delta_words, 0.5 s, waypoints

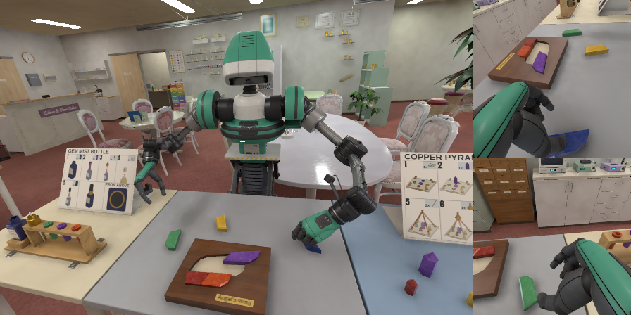R -325 414 673, 46 81 -35, -60 0 -80, 29, tips 15 17 124, 15 77 126, 6 44 74, -10 40 66, -22 40 59. L 187 524 562, -17 88 44, 93 0 37, 29, tips 15 -16 124, 15 -77 125, 6 -44 74, -10 -40 66, -21 -39 59. Base. Camera 579, -3 38 92, 100 7 0

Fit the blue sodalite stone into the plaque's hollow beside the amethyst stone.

R right 0 open 1t500500500i500500500m500500500r500500499l501500500 L right 25 down 10 away 8 tipaway 7 cw 8 tipleft 2 close 1t500500500i500500500m500500500r500500499l499500500 B500500500
